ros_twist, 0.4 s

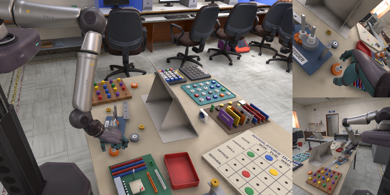R 480 -106 41, 0 2 -100, 96 27 1, 69, tips 15 4 124, 24 88 125, 7 89 126, -10 42 59, -22 40 54. Camera 604 -729 749, 1 82 -57, 100 1 4

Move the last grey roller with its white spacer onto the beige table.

twist: {linear: {x: -0.008, y: 0.053, z: 0.162}, angular: {x: -0.03, y: 0.00, z: 0.21}}
gripper: {position: 0.070}
thumb: {thumb_x: 0.000, thumb_y: 0.000, thumb_z: 0.000}
index: {index_x: 0.000, index_y: 0.000, index_z: 0.000}
middle: {middle_x: 0.000, middle_y: -0.003, middle_z: 0.001}
ring: {ring_x: 0.000, ring_y: 0.002, ring_z: 0.005}
little: {little_x: 0.000, little_y: -0.002, little_z: 0.007}
